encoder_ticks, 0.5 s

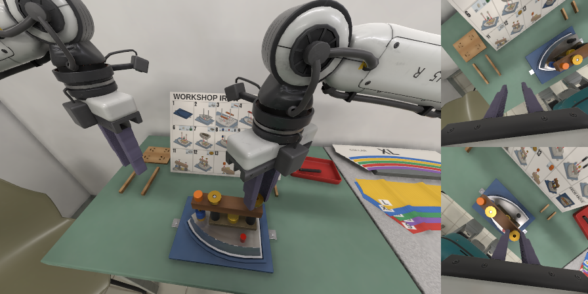R joints 107 22 -80 112 -69 99 -123, 333 -43 171, 0 0 -100, 60 -80 0, 27. L joints 112 56 -83 115 -68 108 -141, 370 241 198, 0 1 -100, -41 -91 0, 40. Torso joints 264. Base. Camera 155 10 444, 77 9 -63, 12 -99 0
3264,2299,1139,3328,1261,3170,647,27,3318,2681,1108,3354,1279,3271,442,40,264,0,0,2048

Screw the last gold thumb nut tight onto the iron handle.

3245,2297,1154,3330,1249,3183,528,0,3318,2681,1108,3354,1279,3271,442,40,264,0,0,2048
